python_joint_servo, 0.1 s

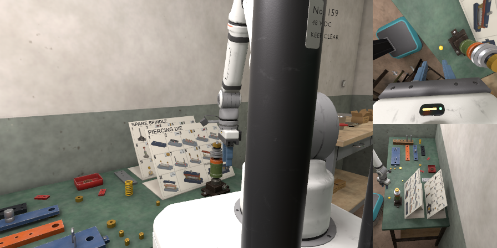R joints 18 29 126 -1 26 89, 459 -129 184, 0 0 -100, 96 -27 0, 38. Torso joints 602. Base. Camera -225 290 462, 92 -35 -18, -35 -94 0
arm.servo_j([0.309, 0.500, 2.192, -0.010, 0.451, 1.548])
arm.gripper.move(0.038)
torso.move(0.602)
base.move(0.000, 0.000, 0.000)

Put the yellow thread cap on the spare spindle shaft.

arm.servo_j([0.310, 0.576, 2.164, -0.011, 0.401, 1.069])
